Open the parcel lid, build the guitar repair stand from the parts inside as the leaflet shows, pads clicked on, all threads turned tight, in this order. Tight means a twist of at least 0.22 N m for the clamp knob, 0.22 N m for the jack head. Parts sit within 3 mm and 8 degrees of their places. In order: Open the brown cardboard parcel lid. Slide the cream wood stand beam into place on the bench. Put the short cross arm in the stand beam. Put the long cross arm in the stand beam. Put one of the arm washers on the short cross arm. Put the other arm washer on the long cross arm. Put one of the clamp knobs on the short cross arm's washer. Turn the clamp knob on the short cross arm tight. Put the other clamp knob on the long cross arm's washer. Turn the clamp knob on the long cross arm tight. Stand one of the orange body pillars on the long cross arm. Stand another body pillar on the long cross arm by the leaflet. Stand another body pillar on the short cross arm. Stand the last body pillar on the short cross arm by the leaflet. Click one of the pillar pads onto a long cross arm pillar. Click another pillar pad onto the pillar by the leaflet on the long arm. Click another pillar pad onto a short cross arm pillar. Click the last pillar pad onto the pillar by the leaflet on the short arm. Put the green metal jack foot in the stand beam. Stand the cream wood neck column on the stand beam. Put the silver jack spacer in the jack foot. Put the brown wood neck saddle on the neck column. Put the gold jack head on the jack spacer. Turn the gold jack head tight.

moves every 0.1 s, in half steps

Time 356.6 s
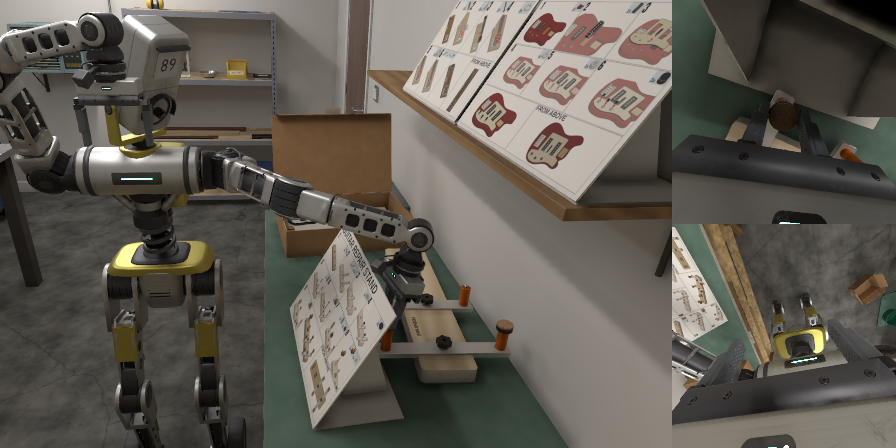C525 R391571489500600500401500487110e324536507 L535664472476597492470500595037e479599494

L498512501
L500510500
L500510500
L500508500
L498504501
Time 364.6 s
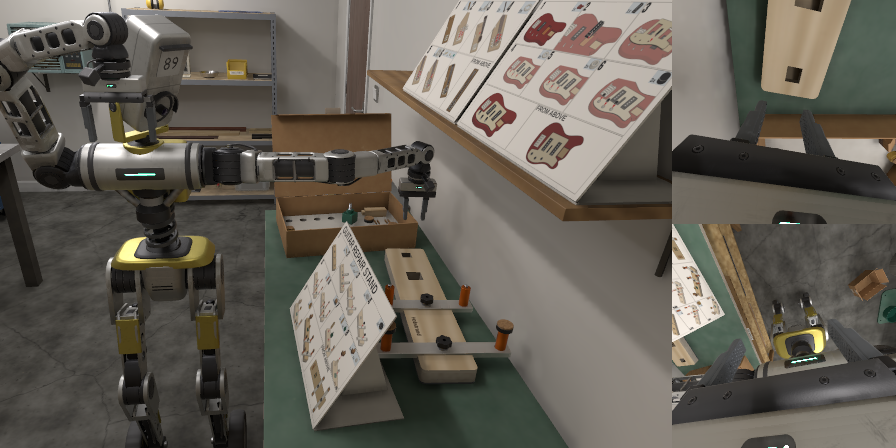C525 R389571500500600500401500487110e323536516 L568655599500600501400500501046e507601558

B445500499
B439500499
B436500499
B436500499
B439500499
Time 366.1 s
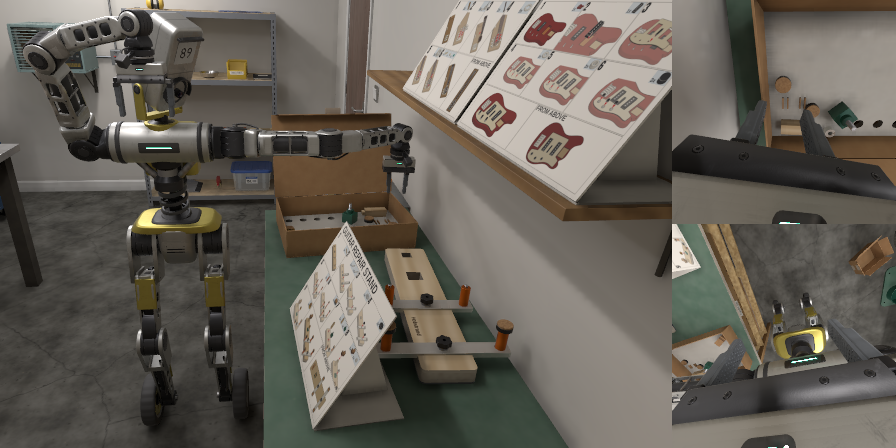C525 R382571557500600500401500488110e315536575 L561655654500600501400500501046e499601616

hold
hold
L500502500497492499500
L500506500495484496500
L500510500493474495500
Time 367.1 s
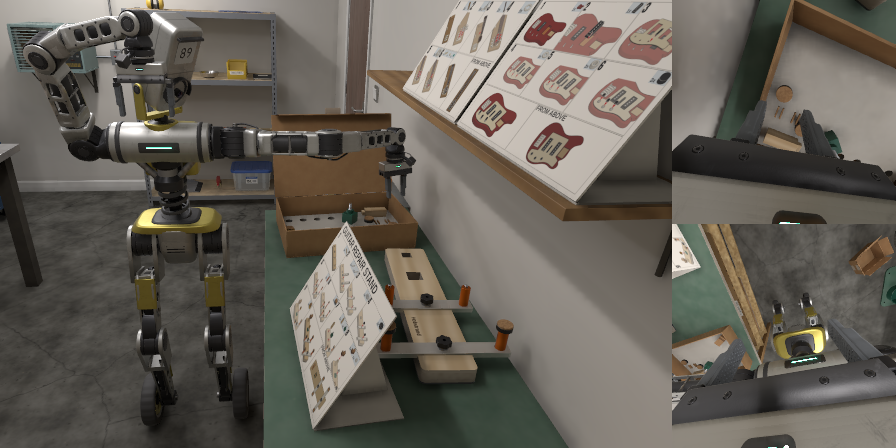C525 R382571557500600500401500488110e315536575 L561660654510599491408506462046e499601614

L501512502489468492500
L502510499491466491500
L502510499490466494500
L502510499490468494500
L501512502489468492500
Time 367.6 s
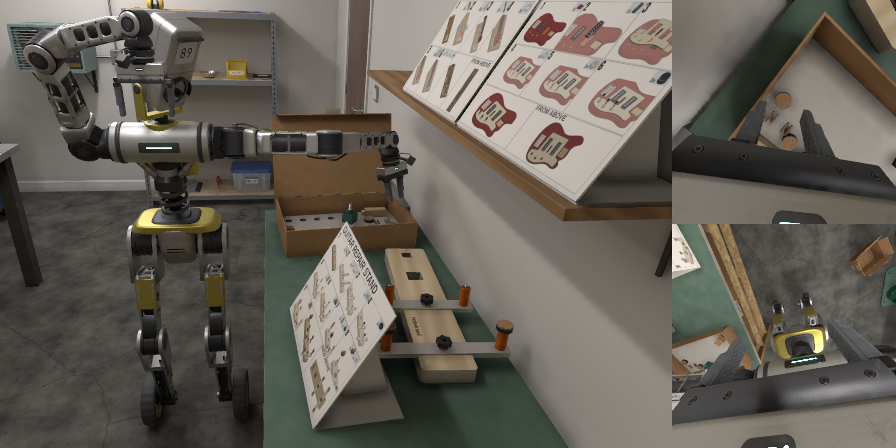C525 R382571557500600500401500488110e315536575 L562663654521597486424507435046e499600612

L503512501491466491500
L503510501492466493500
L502510499490468494500
L501512502489468492500
L501510502489466492500
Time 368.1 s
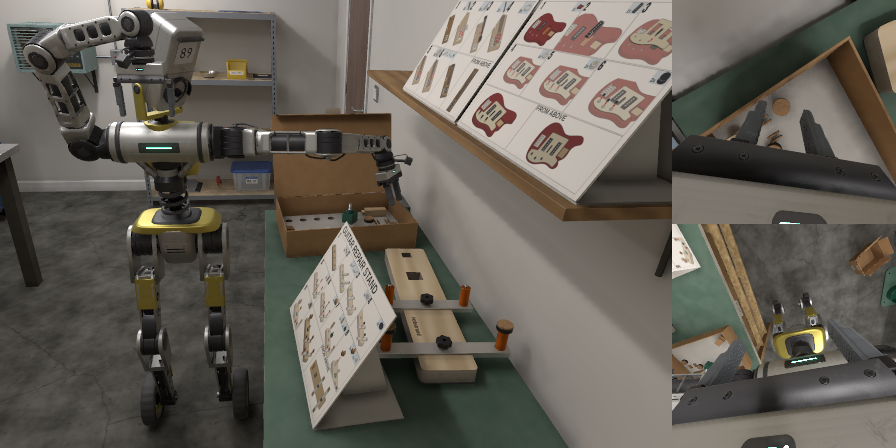C525 R382571557500600500401500488110e315536575 L562666654533593485449504414046e498599609

L501510502490468494500
L501510502492470493500
L501508502493476495500
L501506502495482496500
hold
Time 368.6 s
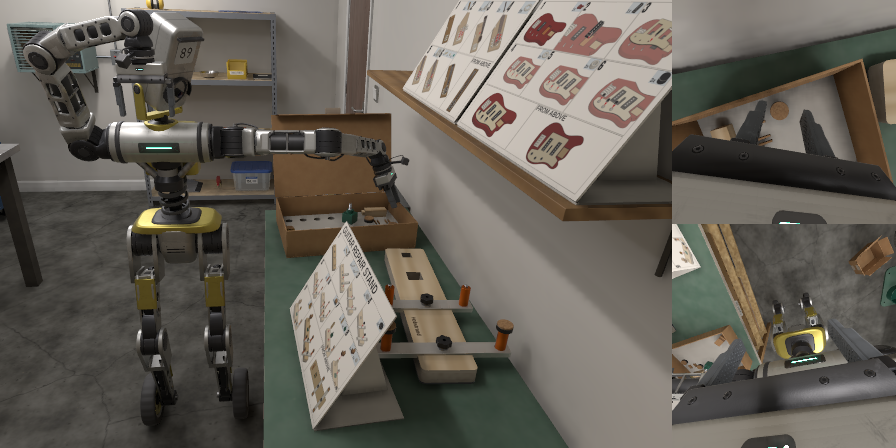C525 R382571557500600500401500488110e315536575 L562668655540591488470500405046e498598607

hold
L499500498500500500500
hold
hold
L503522501
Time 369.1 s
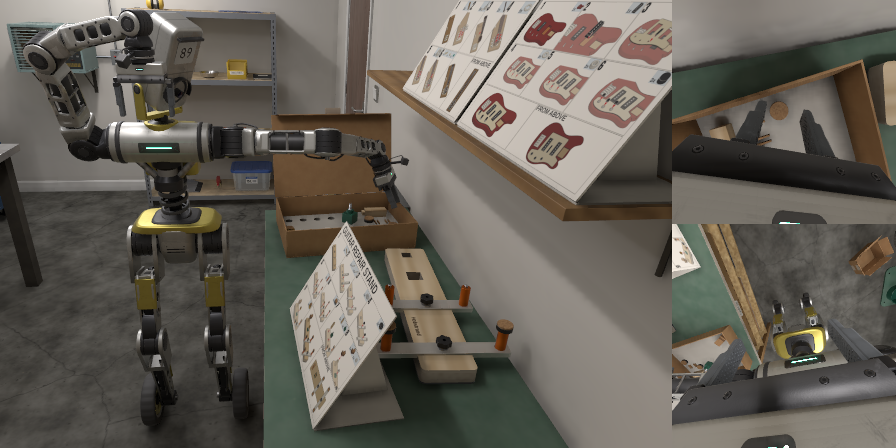C525 R382571557500600500401500488110e315536575 L562668654541591488470501405046e498598606

L503546501
L503564501
L503572501
L502562499
L500546500
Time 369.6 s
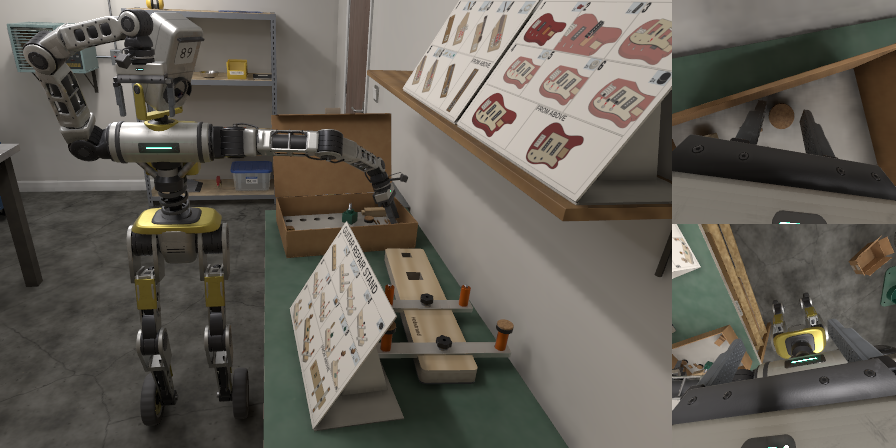C525 R382571557500600500401500488110e315536575 L563685654541591488470500405046e499601612

L500534500
L500524500
L500514500
hold
hold
hold
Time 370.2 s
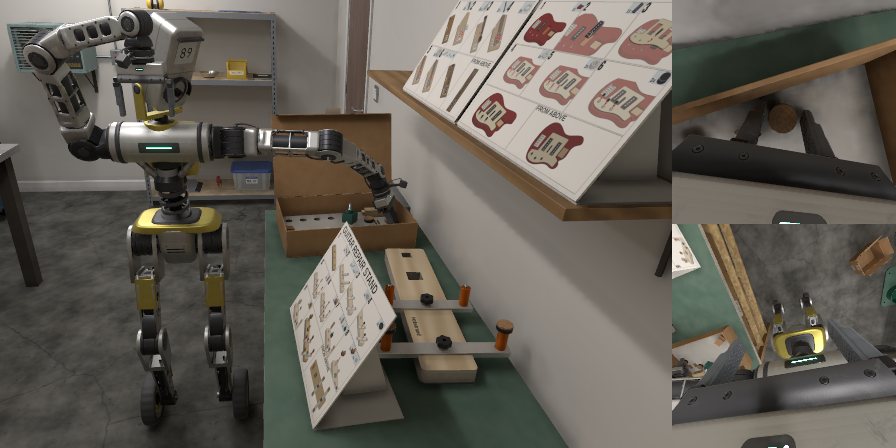C525 R382571557500600500401500488110e315536575 L563689654541591488470500405046e499602615

L500500500500500500460
L500500500500500500460
L500500500500500500463
hold
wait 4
L500474500
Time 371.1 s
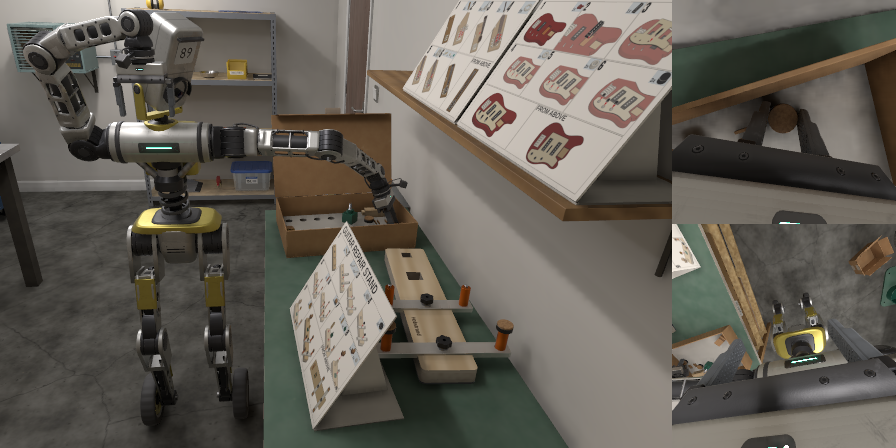C525 R382571557500600500401500488110e315536575 L563689654541591488470500405037e499602615

L499446498
L500422488
L504410477e491472455
L507414455498498501500e486470446
L509428433498496501500
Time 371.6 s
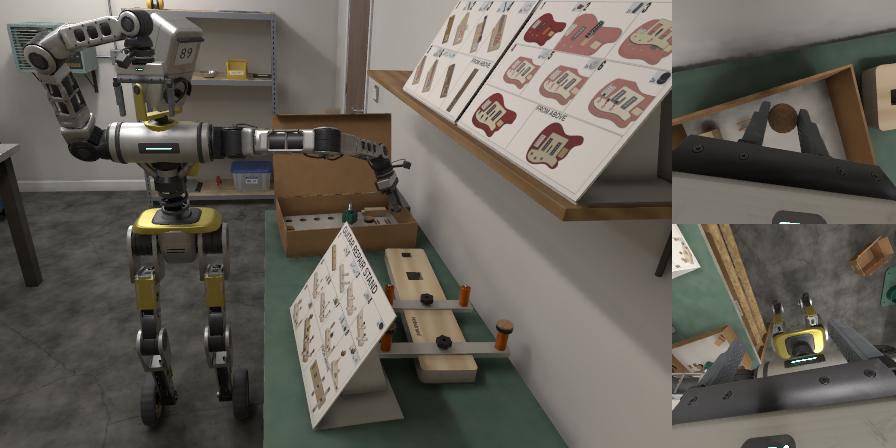C525 R382571557500600500401500488110e315536575 L564667647541591488471500404037e497597604

L512442418500496500500
L511456414500496500500
L510468428
L506476449500498500500
L503488473
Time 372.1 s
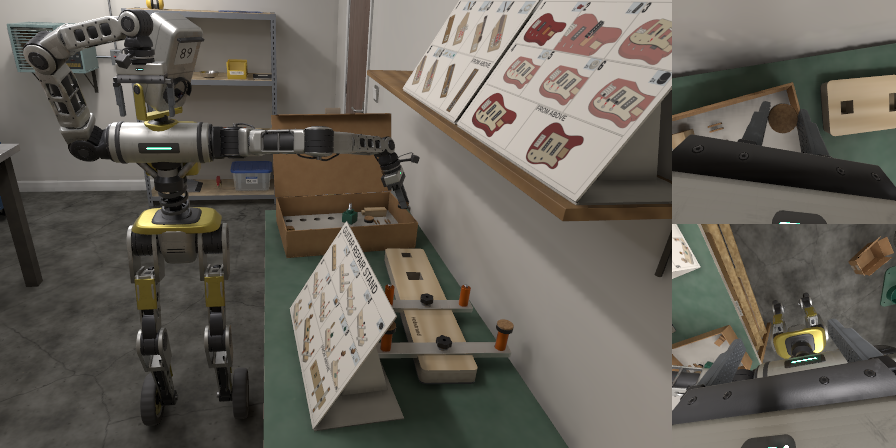C525 R382571557500600500401500488110e315536575 L567657629541591489474500403037e491593589

hold
hold
hold
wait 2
B503500500
B510500500
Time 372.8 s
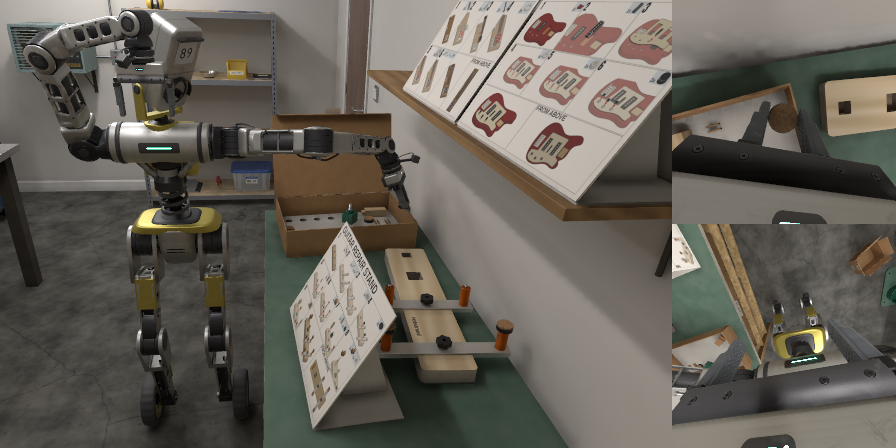C525 R382571557500600500401500488110e315536575 L567658628541591489474500403037e491593588

B520500500
B531500500
B541500500
B550500501
B556500501
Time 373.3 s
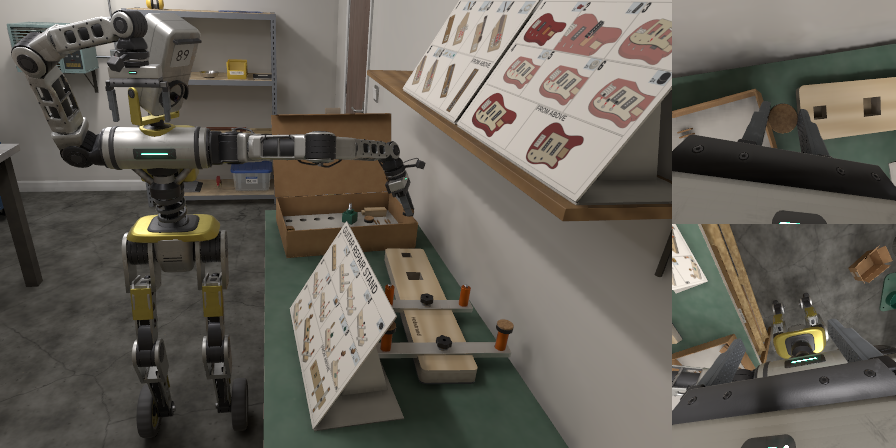C525 R384571539500600500401500488110e317536557 L569658611541591489474500403037e493593570

B561500500
B565500500
B567500501
B566500501
B565500500
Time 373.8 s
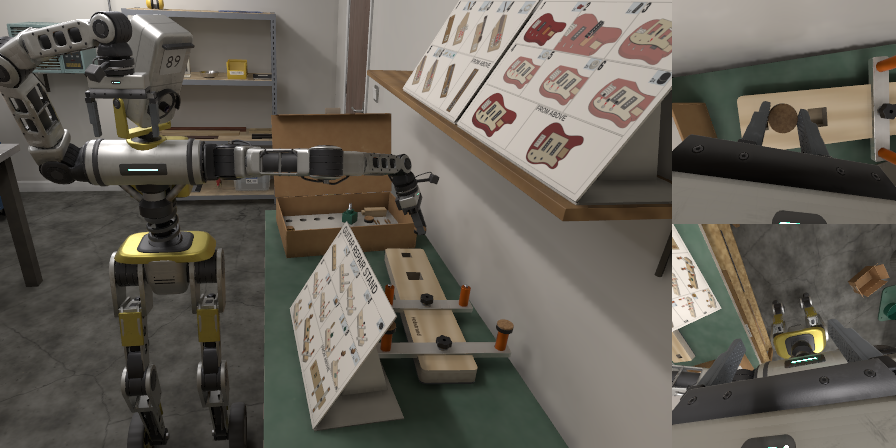C525 R389571504500600500401500488110e322536522 L573658576541591489474500403037e498593536

B561500500
B556500500
B550500500
B542500500
B532500501
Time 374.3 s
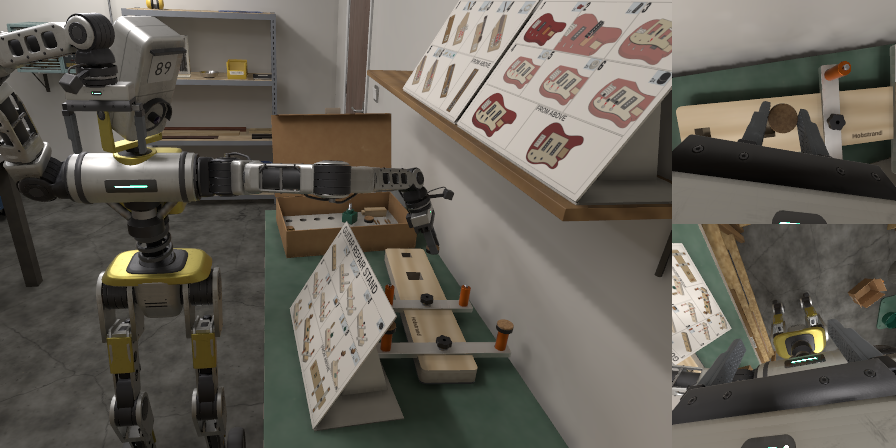C525 R392571474500600500401500488110e325536493 L577658547541591489474500403037e502593506

B522500501
L499498503498500501500 B512500500
hold
hold
hold
